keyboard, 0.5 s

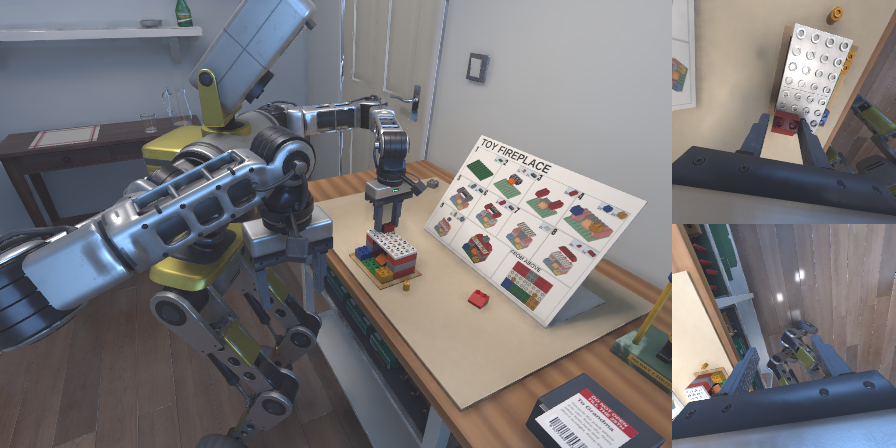R -62 366 408, 0 100 0, -89 0 -45, 73. L 132 489 799, 0 100 0, -89 0 -46, 41. Base. Camera 588, 0 52 85, 100 -1 0

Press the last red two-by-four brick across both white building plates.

L> r15 w1 x1
